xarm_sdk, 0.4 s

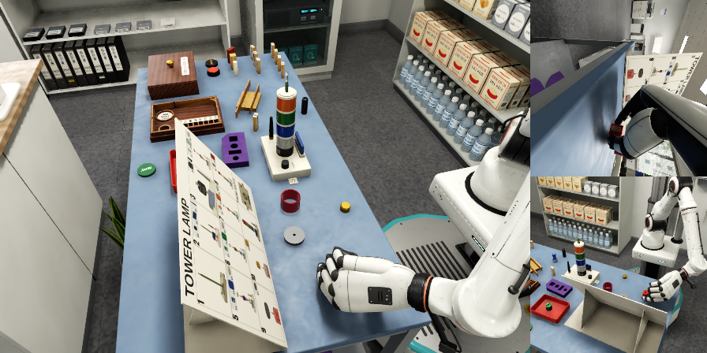R 572 104 17, 3 -83 -55, 100 1 4, 13, tips 21 43 176, 21 90 179, 9 64 90, -14 60 80, -31 59 73. Base. Camera 806 457 710, -16 -68 -71, -97 25 -2
arm.set_servo_cartesian([572.5, 103.7, 17.0, 175.6, 56.5, 87.0])
arm.set_gripper_position(79)
arm.move_thumb(21.3, 43.3, 176.4)
arm.move_index(21.5, 90.2, 178.9)
arm.move_middle(9.4, 64.2, 89.8)
arm.move_ring(-13.8, 60.5, 80.2)
arm.move_little(-31.3, 59.0, 72.8)
base.move(0.0, 0.0, 0.0)

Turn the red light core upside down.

arm.set_servo_cartesian([573.2, 103.7, 27.3, 175.6, 56.5, 87.0])
arm.set_gripper_position(143)
arm.move_thumb(21.5, 33.6, 176.4)
arm.move_index(21.6, 99.7, 178.3)
arm.move_middle(9.4, 62.2, 93.9)
arm.move_ring(-13.8, 58.3, 83.2)
arm.move_little(-30.3, 57.0, 75.8)
base.move(0.0, -0.1, 0.0)
